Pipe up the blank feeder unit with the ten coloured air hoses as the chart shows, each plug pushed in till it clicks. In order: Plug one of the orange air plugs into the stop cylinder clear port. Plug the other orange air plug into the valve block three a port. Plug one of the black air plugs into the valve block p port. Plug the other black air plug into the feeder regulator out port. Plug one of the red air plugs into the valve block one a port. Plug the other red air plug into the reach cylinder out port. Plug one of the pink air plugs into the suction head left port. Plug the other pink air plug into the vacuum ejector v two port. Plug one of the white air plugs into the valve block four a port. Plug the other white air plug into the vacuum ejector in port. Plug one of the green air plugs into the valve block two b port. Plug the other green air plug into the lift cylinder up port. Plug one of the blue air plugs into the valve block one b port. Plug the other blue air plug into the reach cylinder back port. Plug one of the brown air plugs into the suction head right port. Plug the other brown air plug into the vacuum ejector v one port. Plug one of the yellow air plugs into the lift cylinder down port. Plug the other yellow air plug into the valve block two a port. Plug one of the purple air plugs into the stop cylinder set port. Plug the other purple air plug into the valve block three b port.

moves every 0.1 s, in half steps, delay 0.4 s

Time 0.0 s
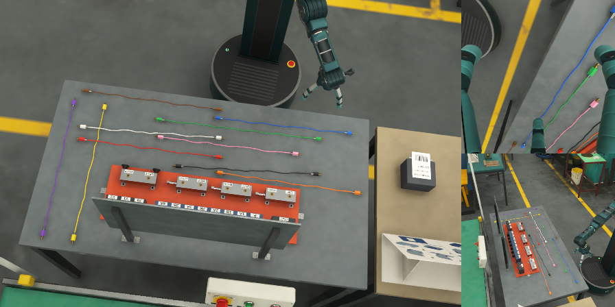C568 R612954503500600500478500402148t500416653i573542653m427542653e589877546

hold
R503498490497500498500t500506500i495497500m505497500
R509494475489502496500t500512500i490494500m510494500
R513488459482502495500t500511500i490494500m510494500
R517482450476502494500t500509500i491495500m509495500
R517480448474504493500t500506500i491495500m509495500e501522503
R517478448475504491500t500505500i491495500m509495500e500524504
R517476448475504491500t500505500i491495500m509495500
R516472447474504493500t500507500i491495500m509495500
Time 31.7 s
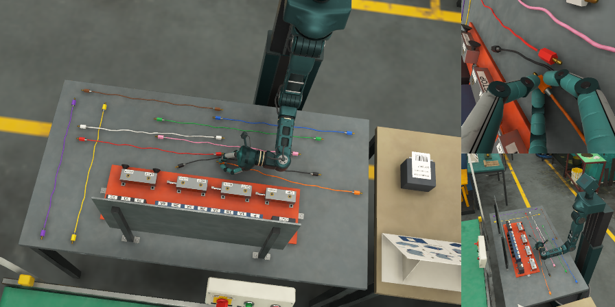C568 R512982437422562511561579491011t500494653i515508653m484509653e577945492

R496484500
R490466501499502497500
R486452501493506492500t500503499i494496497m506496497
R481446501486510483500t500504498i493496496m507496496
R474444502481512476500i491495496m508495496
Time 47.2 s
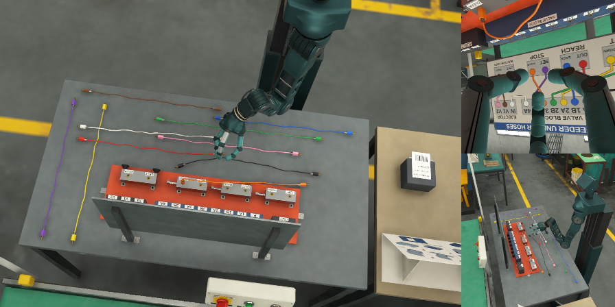C568 R509930422468551420561446441030t500476653i520512652m480512653e566944486

B499500513
R499500502 B495500509
B489500515
B483500526
R503498504 B477499537
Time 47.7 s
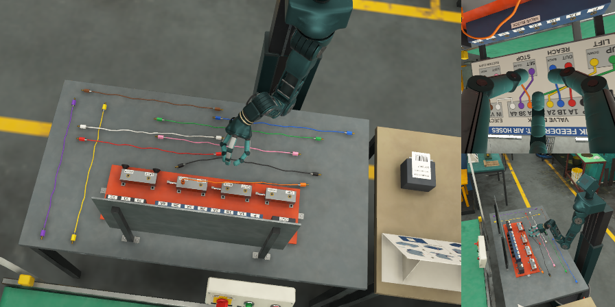C568 R516930417474551418565446446030t500476653i520512652m480512653e568943485

B471499547
B465498554
R501500503 B461498562
B457497568
R499498502500498500500 B453497572
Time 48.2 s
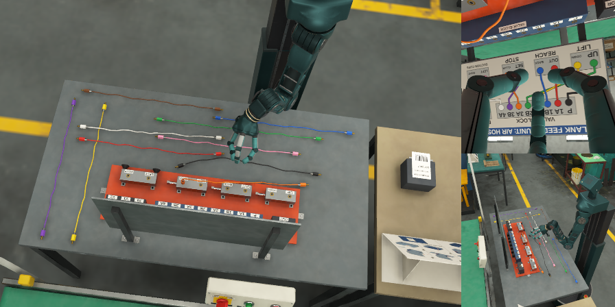C568 R528930420483551416570446453030t500476653i520512652m480512653e572944494

B450497576
B449496579
R499500502 B449496582
B448496581
B449496579
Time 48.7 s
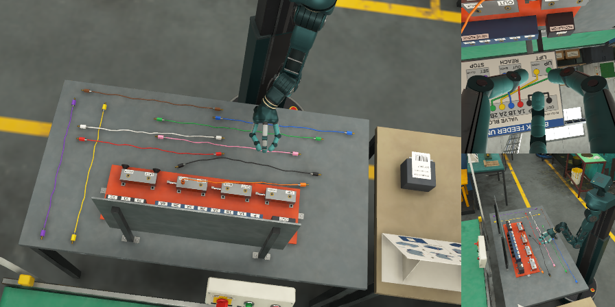C568 R553930434506551414580447473030t500476653i520512652m480512653e576943516

B450496578
B453496573
B455497568
B460497561
B464498556
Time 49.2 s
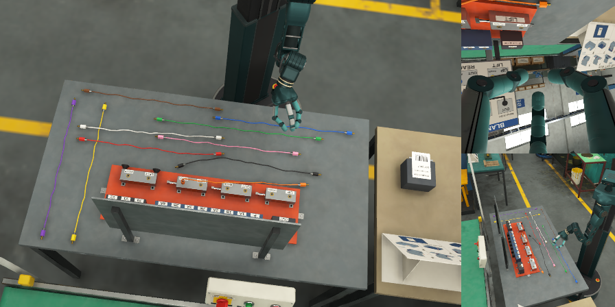C568 R577930457531551420585447499030t500476653i520512652m480512653e574944543

B469498548
R500502496 B474498539
B480499530
B487499519
B494499510
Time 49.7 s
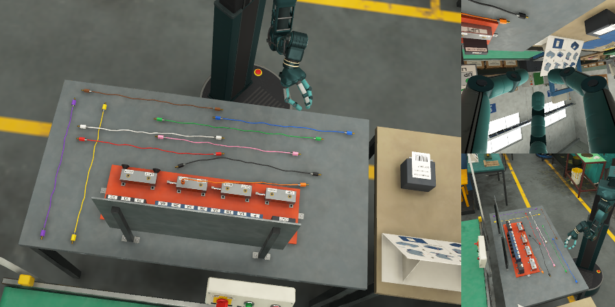C568 R588930477547551428583447516030t500476653i520512652m480512653e569944559

R502502497500502500500 B498499502
B500499495
R500500500 B501499487
B501499479
B500499471
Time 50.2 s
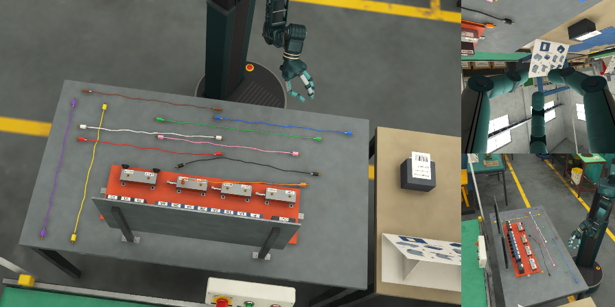C568 R591930485552551432581446522030t500476653i520512652m480512653e564944567

R498500499 B500499464
B500499457
R498500499 B500499451
B499499445
B499499439
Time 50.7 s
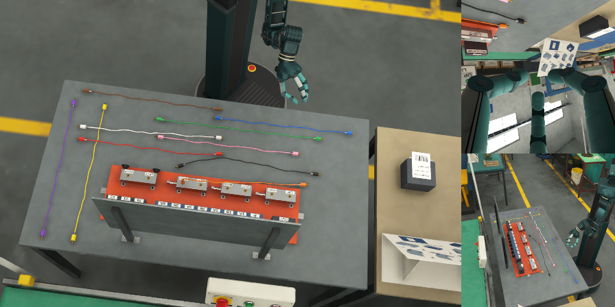C568 R581930481546551427583446515030t500476653i520512652m480512653e562944565

B500499434
B500499429
B500499426
B499499423
R498500499 B499499420
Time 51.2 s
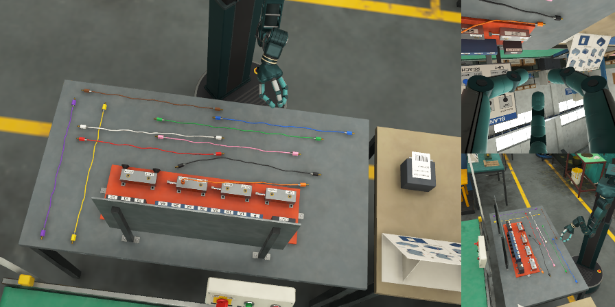C568 R556930476530551419584446497030t500476653i520512652m480512653e555944562

B499499417
B500499415
B499499415
B499499415
B499499415
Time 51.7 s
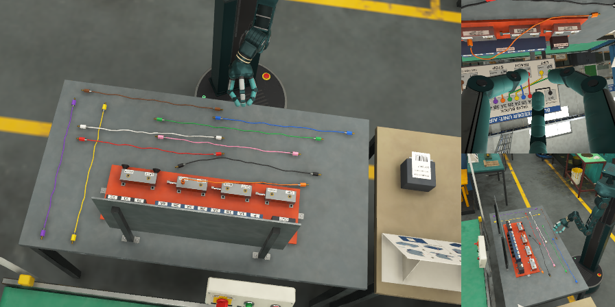C568 R521930478505551414580446473030t500476653i520512652m480512653e545943560

B499499416
B499499418
B499499420
B499499423
B499498426
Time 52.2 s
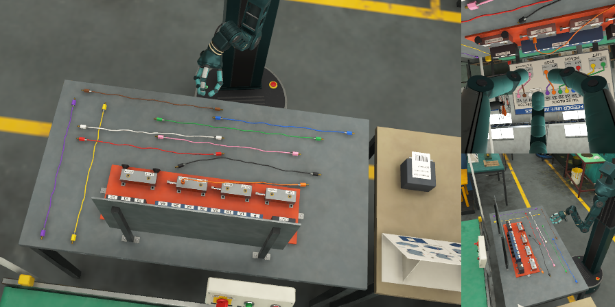C568 R489930489481551416569446451030t500476653i520512652m480512653e536943561

B499498430
B499498436
B499498441
R503500499 B499498447
B499498452
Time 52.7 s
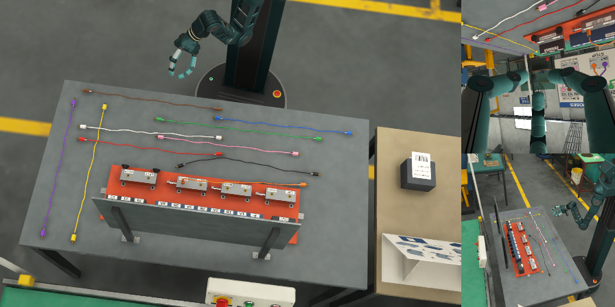C568 R458930511456551426551446432030t500476653i520512652m480512653e525943565

B499498458
B499498465
B499498473
B500498480
R501500498 B500498487
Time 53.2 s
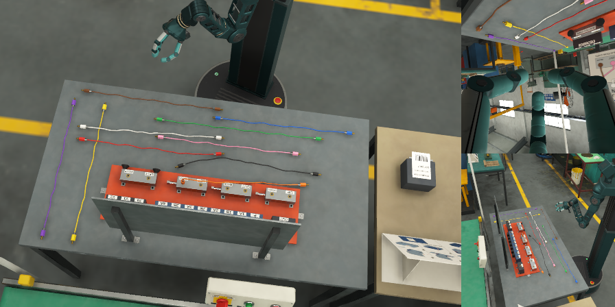C568 R444930529443551436537446424030t500476653i520512652m480512653e520944570

hold
B505498503
B516498512
B528499527
R496504491 B540500544
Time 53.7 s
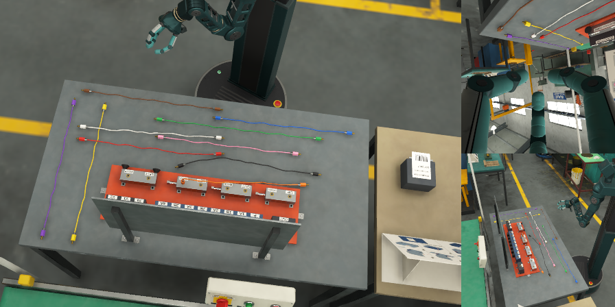C568 R440930536438551440532446422030t500476653i520512652m480512653e519944571

R496504486 B549501554
B557503559
R500500496500498500500 B563504563
B566504563
B567505562
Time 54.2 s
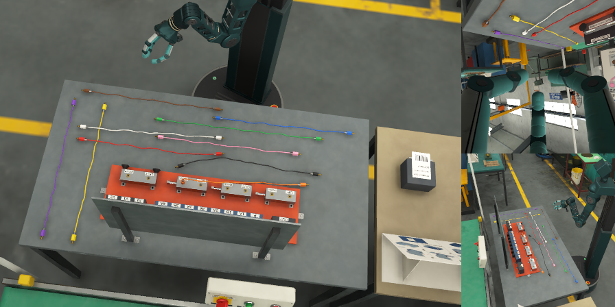C568 R437930515442551436537446424030t500476653i520512652m480512653e512944556

R501500498 B565505560
B561505554
B555504547
B547504539
B536503530
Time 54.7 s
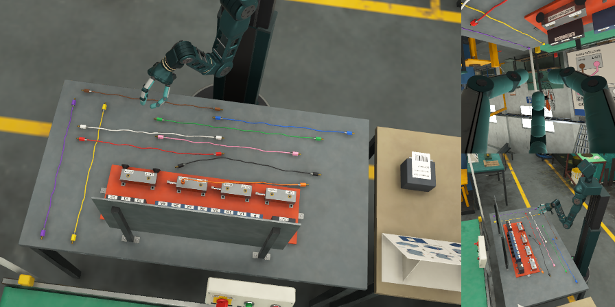C568 R440930464458551425552446434030t500476653i520512652m480512653e505944520

R501498507 B524503518
B512502507
hold
R498498508500502500500
hold
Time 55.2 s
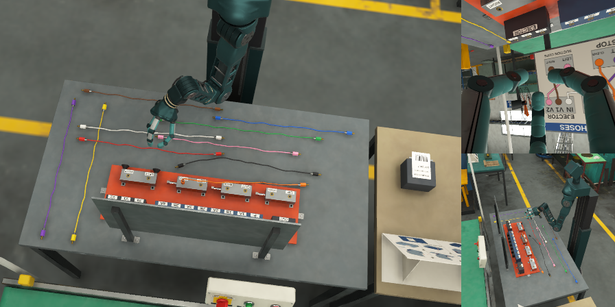C568 R448930430468551420560447441030t500476653i520512652m480512653e505944495

R501500498500500500500
hold
hold
hold
hold
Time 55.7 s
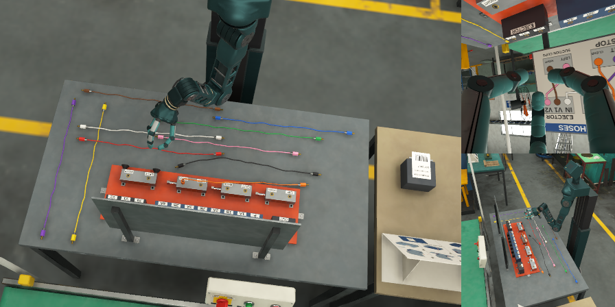C568 R447930431467551421560446441030t500476653i520512652m480512653e505944494

R519500490502494501500t500497500i503502501m497502500 B500500500
R540504474504486505500t500492500i507504501m493504500
R560506458505478507500i506504500
R576506450507472508500
R585506449509466509500
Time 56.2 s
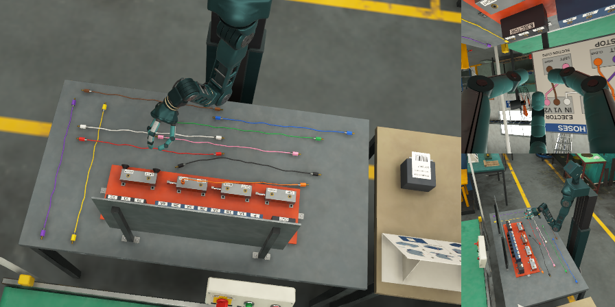C568 R449930430469551420561447441031t500476653i521512652m479512653e505944494

R588506448509464512500
R586506452509464512500
R587506455509464512500
R586506461508462514500
R584506464508462514500
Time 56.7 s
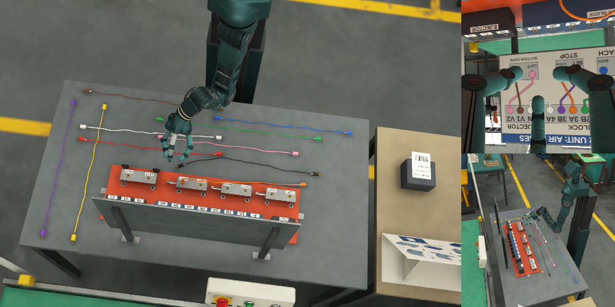C568 R469932417485555418579457456046t500469653i527515652m473516653e510944493

R582504468508464514500
R583504470508464514500
R583506475508464514500
R582504479508464514500
R581504481508464514500
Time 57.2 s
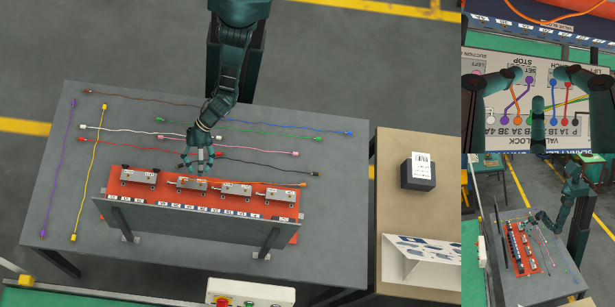C568 R493934407505562422594471482046t500469653i527516652m473516653e514944490

R582504484507464516500
R582504488507464516500
R580504492507464516500
R581504495507464516500
R581504495507466516500
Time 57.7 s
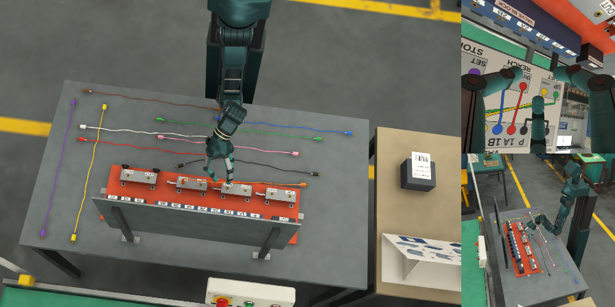C568 R513935402519569430598483510046t500469653i527516652m473516653e517943487

R583502496507466516500
R583504496507464516500
R583504496506464515500
R583504496506464515500
R584504497507464516500
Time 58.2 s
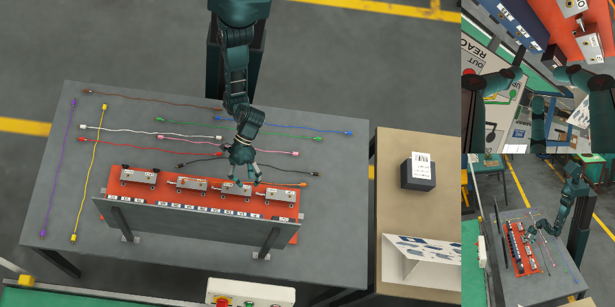C568 R535936400528577443592496540046t500469653i527516652m473516653e523941482

R586504497507466516500
R588504498506466517500
R588504498506466517500
R591504498506466517500
R591504498509466517500
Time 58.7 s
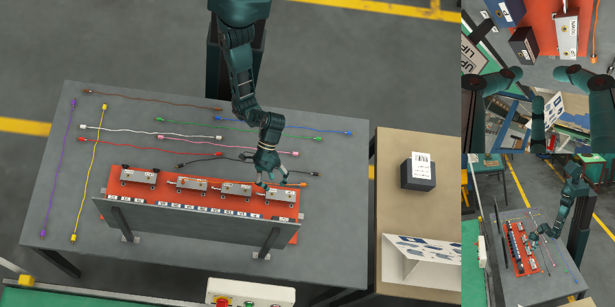C568 R560938399532586460571506570046t500469653i527516652m473516653e534937475

R593504501509466517500
R595506502508466518500
R595512507508468518500
R591518514508468518500
R574532532508468518500
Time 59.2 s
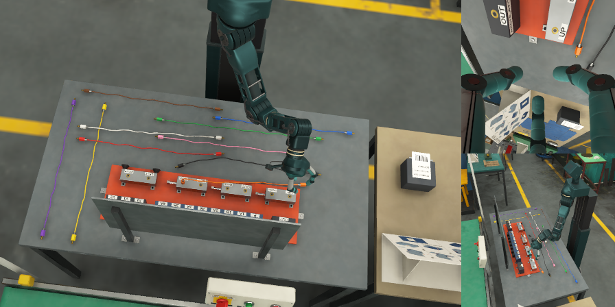C568 R585939400527593476544510589046t500469653i527516652m473516653e546930468

R547548547508470518500
R504562559506474517500
R466568561506476515500
R455572553508482514500
R463572539508488514500
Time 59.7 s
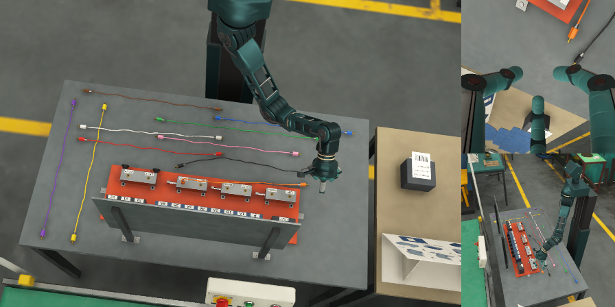C568 R605945405515598489517508598046t500469653i527516652m473516653e557924467

R479564521508494511500
R493548508507498508500
R499526502
hold
hold
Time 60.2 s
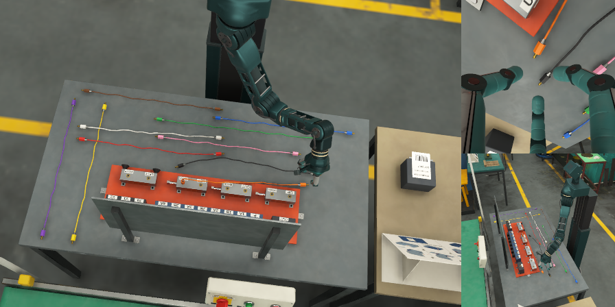C568 R597965418502600498499502600046t500469653i527516652m473516653e550933477

hold
hold
R494518494
R490536490500502500500
R484546487500504500500
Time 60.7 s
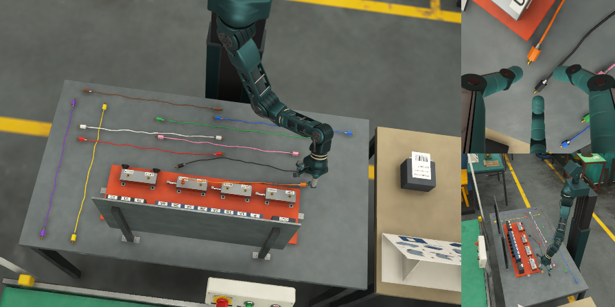C568 R597969419500600500499500600046t500469653i527516652m473516653e550933477

R485548485500504500500
R488544489
R492534493
R497524498
R498518499
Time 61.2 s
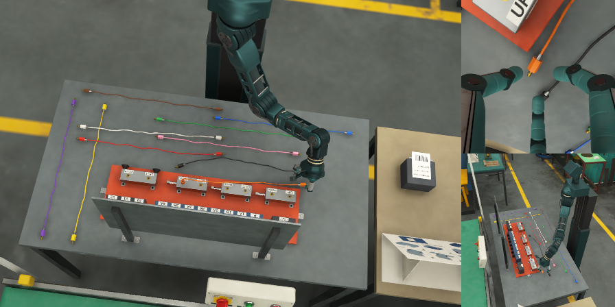C568 R594978416500600500501500600046t500469653i527516652m473516653e547934478

R500510500
hold
hold
Rt500504500i498499500m502499500
Rt500509500i493496500m507496500
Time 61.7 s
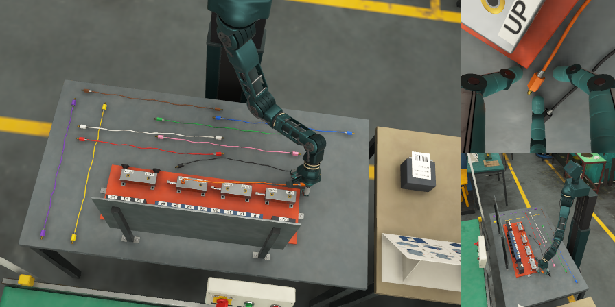C568 R593983415500600500501500600046t500469653i527516652m473515652e546935478

Rt500513500i490494500m510494500
Rt500513500i490494500m510494500
Ri490494500m511494500
Rt500506500i495497500m505497500
R499504502t500505497i495497497m505497497
Rt500514492i483490489m517490489
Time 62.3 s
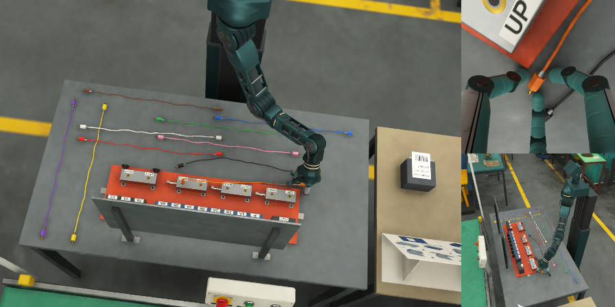C568 R593983415500600500501500600025t500481653i519511653m481511653e546935478

Rt500522487i473485481m526485481
Rt500524486i471483479m529483479
Rt500524486i471483479m529483479
hold
hold
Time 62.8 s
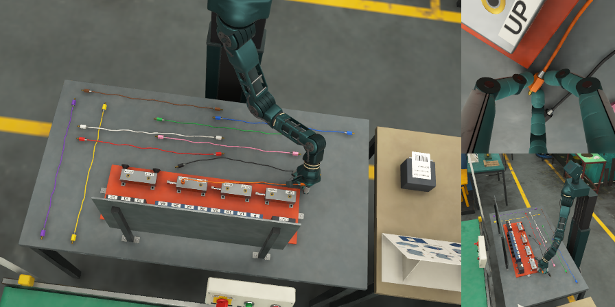C568 R593984415500600500502500600016t500485652i515509652m485509652e546935478

R506498510
R513494521501498498500
R515500527501496498500i478487483m524486482
R514504524500496500500t500518491i486491490m513492491
R508506514t500506497i495497497m505497497
Rt500499500i501500500m499500500
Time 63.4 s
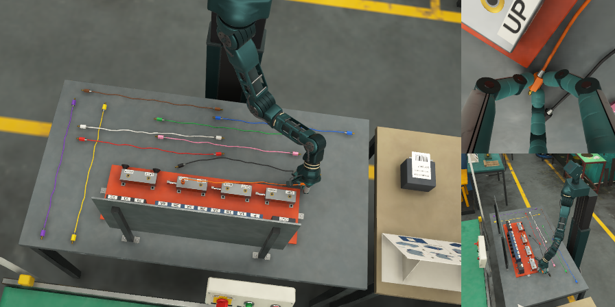C568 R594983416500600500501500600008t500484652i510506650m491505649e546935479

R499504502t500499500i501501500m499501500
Rt500499500i502501500m498501500
Rt500499500i503501500m498501500
Rt500495500i506503501m494503501
Rt500495500i508505502m491505502
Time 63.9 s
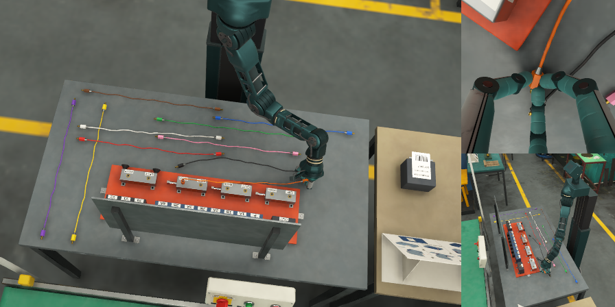C568 R596983420500600499499501600010t500482652i510506650m491505649e547936481

Rt500495500i507504502m490506503
Rt500496500m494503502
Ri502501501m496502502
Rt500498500
Rm498501501
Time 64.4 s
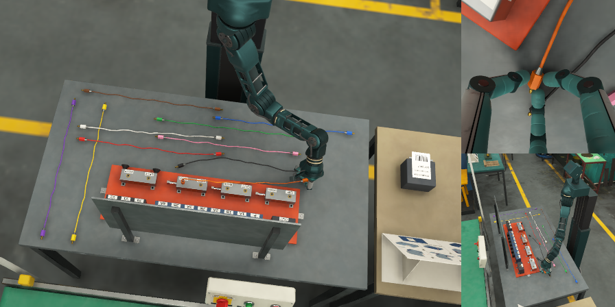C568 R596984420500600500499500600024t500478652i517510651m484510651e547936481

Rt500503499i496498499m504498499
Rt500509497i490494495m511494495
Rt500514495i484491492m517490492
R509498500501504494500t500499502i504502502m496502502
R515496502503510486500t500494503i510506505m491505504
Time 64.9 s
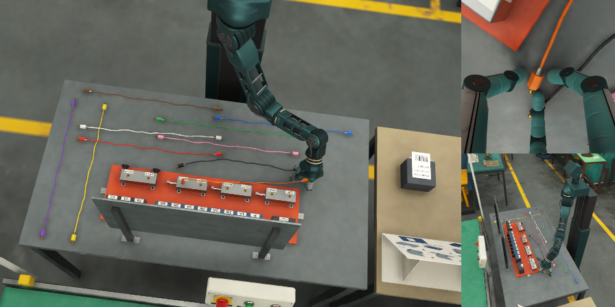C568 R596984420500600500499500600030t500475652i519511652m480512652e546936481

R520496504507514479500t500494503i513507506m488507505
R525494505508516477500t500497501i506503502m495503502
R529490505508520473500t500500499i501501500m499501500
R530488503509522471500t500501499
R530484503510522469500
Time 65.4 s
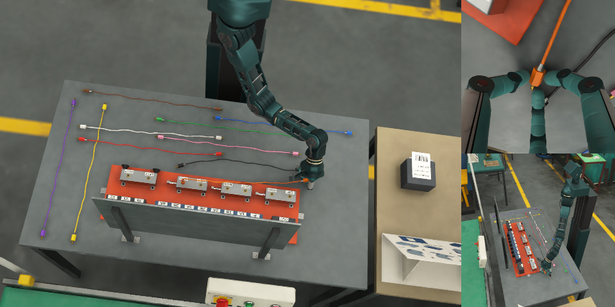C568 R599983421509600502505497600029t500476653i520511652m480511652e546936481

R530482500510522469500
R530480500510522469500
R530478500512522470500
R528476499512522470500
R526474498514522471500
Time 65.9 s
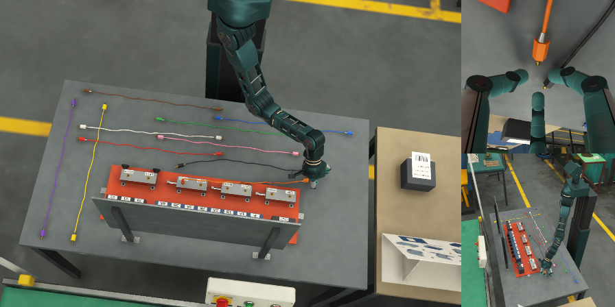C568 R608979422536593506522485596031t500477652i521512653m479512653e544936480

R524472497514522471500
R523472497514522471500
R521472496516522472500
R520470493516522472500
R518468492516522472500
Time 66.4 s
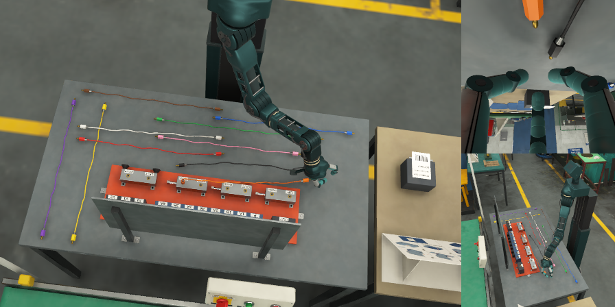C568 R616972421561579506535466587031t500477652i521512653m479512653e543937480

R516468493517522473500
R514466492517522473500
R512468491519520474500
R509468491519520474500
R509468489519522474500
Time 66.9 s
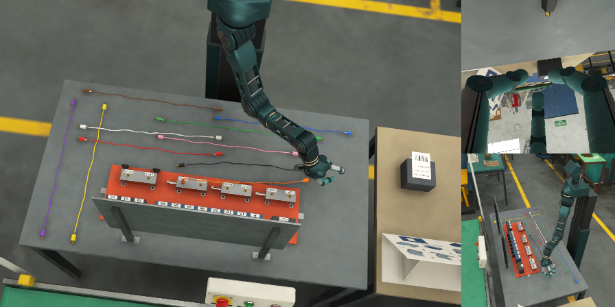C568 R622964420580560501540445573031t500477652i521512653m479512653e541937479

R507468488521522475500
R504470489521520475500
R502472488523520476500
R501472487523520476500
R497472485523520476500
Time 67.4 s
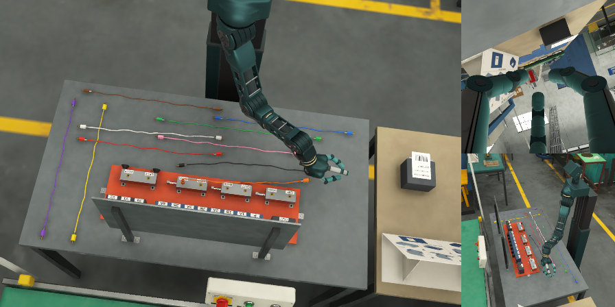C568 R625954417592539493537424553031t500477652i521512653m479512653e539938479

R496476486524520477500
R494478485525520480500
R494478485525520480500
R493480484525520480500
R493484484526518478500
